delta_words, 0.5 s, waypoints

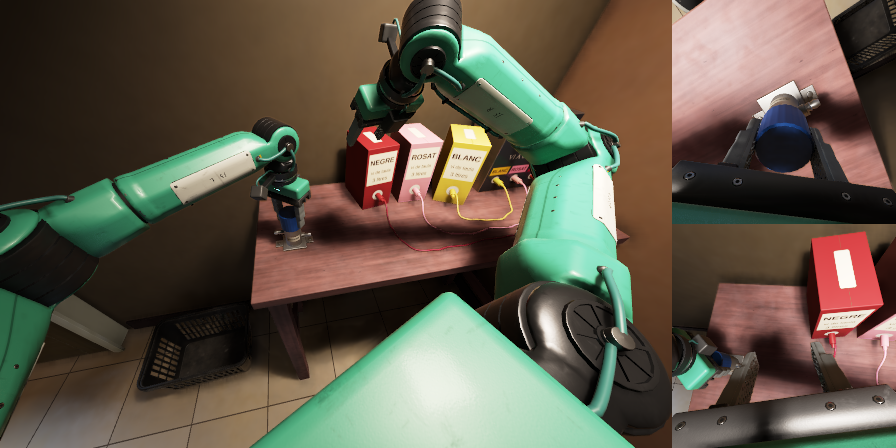R 63 190 474, -26 80 54, 90 -1 43, 59. L -118 389 433, 0 100 0, -89 0 46, 52. Head -34 43. Camera 478, 0 69 73, 100 0 0

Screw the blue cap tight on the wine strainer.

R right 0 L left 1 near 1 ccw 1 open 15
